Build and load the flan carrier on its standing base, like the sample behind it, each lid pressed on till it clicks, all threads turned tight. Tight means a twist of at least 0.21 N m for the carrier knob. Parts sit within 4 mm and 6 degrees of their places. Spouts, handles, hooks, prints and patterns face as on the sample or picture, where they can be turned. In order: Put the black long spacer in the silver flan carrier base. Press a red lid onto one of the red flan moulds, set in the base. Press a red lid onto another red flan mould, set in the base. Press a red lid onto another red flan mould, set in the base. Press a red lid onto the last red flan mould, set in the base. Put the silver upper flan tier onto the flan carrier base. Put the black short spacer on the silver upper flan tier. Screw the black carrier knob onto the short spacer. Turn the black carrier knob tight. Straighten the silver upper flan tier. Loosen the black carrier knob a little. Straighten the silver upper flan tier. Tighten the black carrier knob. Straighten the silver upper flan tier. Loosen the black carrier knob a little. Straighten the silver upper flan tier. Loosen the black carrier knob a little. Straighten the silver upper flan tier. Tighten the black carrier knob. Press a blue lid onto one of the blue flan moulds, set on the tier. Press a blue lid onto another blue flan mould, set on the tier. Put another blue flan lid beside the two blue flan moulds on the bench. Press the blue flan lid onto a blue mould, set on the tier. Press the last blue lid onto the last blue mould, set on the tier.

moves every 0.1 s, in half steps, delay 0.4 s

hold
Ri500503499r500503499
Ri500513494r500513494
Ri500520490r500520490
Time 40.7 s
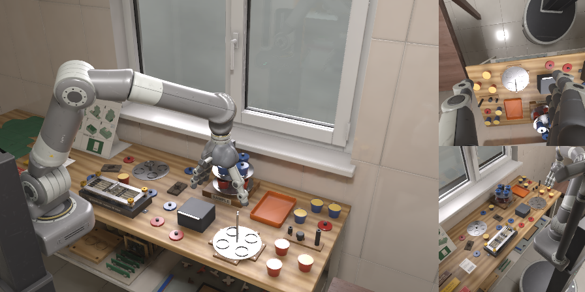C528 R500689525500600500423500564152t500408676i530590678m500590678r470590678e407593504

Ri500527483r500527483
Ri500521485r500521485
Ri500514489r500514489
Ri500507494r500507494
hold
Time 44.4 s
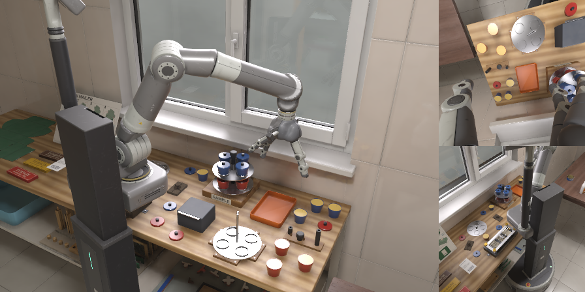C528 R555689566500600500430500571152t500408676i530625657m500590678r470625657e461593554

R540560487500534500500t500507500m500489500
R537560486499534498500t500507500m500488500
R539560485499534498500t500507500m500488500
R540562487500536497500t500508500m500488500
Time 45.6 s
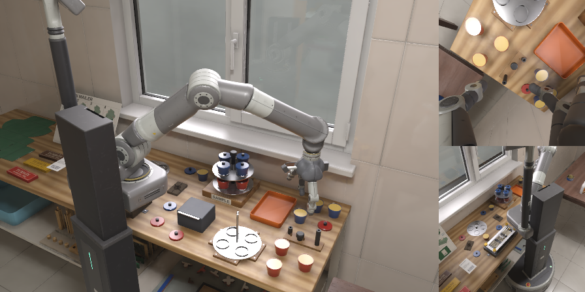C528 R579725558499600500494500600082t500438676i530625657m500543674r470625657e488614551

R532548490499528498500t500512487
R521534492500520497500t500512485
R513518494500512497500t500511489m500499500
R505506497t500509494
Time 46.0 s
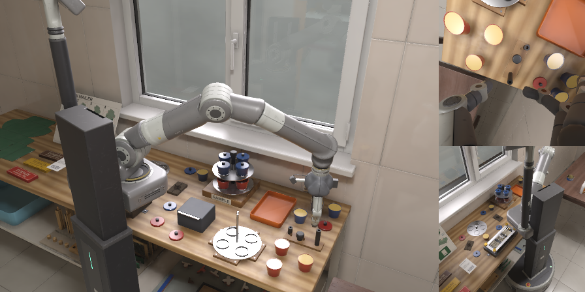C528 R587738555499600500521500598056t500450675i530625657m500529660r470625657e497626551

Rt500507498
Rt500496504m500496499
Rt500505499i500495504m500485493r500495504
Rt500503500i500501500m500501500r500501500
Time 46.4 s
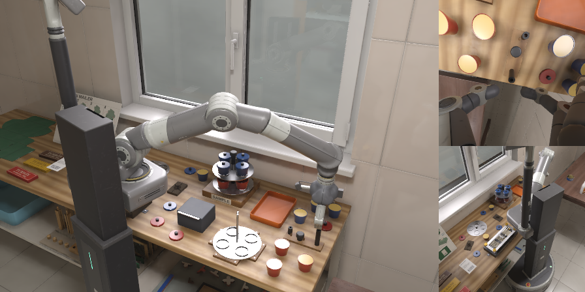C528 R592745553500600500534500594037t500466658i530625657m500526660r470625657e502633551

Ri500501499m500505502r500501499
R498512501
R500534503
R500552503498500501500
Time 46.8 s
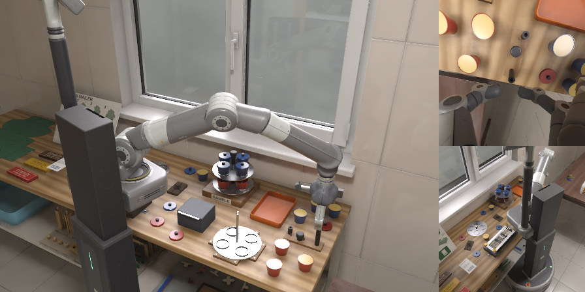C528 R592745553500600500534500594025t500469658i530622659m500518656r470622659e502633551

R501560502
R501552502
R500534500
R500518500
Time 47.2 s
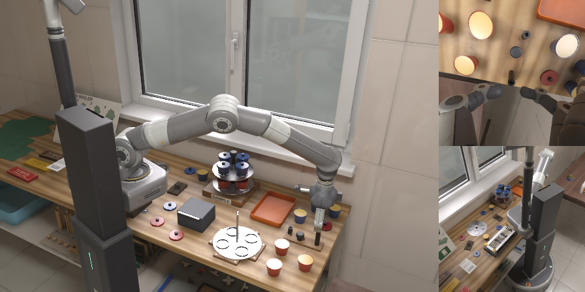C528 R592749554500600500534500594031t500471658i530624657m500525660r470624657e503635551

hold
hold
hold
hold
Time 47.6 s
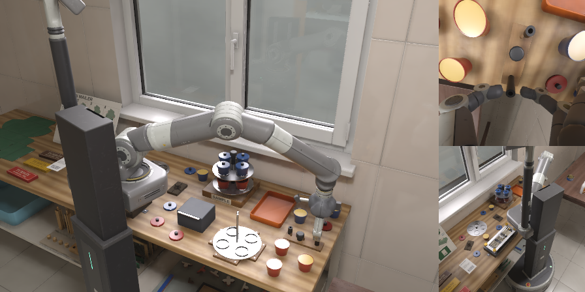C528 R592759554499600500534501594031t500471658i530624657m500526660r470624657e506641551

hold
Rt500505500m500496500
Rm500495500
Rt500505500
Rt500504500m500495500
Rm500495500
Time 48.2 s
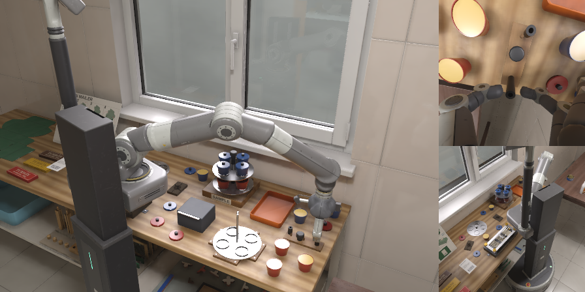C528 R592760554500600500534500594030t500472658i530624657m500526660r470624657e506642551

Rt500503500m500495500
Rt500504499m500495500
Rt500500499m500495500
Rt500501498i500499501m500497498r500499501
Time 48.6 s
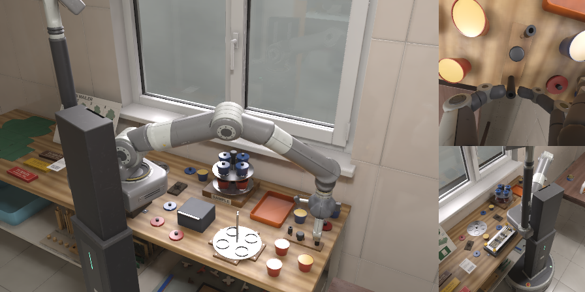C528 R592760554500600500534500594019t500477658i530624657m500520660r470624657e506642551

Rt500504497i500495505m500493495r500495505
R500498500t500507496i500493506m500490494r500493506
R500484500t500506497i500493506m500491495r500493506
R496466501500502500500t500507498i500492506m500490496r500492506
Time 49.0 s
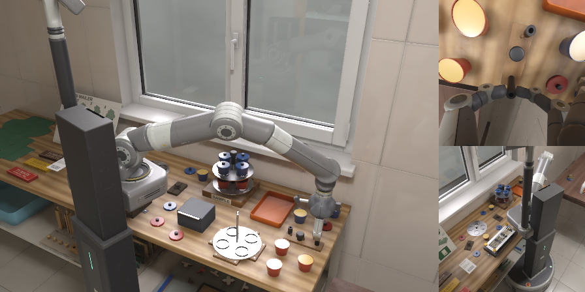C528 R592760554500600500534500594014t500478658i530624657m500516660r470624657e506642551

R476448500500514500500i500492506r500492506
R454436500500524500500i500492506r500492506
R432436501500530500500i500492505m500489495r500492505
R417444504501534502500i500492505r500492505
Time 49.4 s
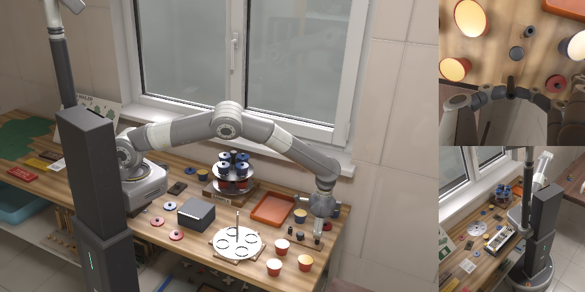C528 R592757554500600500534500594012t500479657i530618663m500514659r470618663e506641551

R412450503501534502500
R411450501501534502500i500494503r500494503
R409450502501534502500
R410450504500532503500i500496502m500489494r500496502
